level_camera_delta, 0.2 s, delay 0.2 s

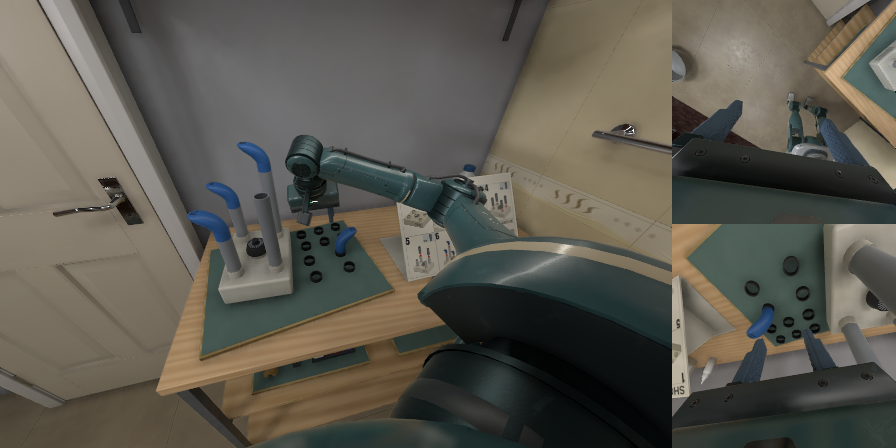R -45 333 486, 6 92 38, -99 10 -10, 52. L -510 54 7, 0 100 0, 75 0 66, 110. Base. Head -41 36. Camera 550, 0 58 81, 100 0 0

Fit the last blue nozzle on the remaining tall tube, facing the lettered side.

R514525534494560510500 L500500500 B500500500
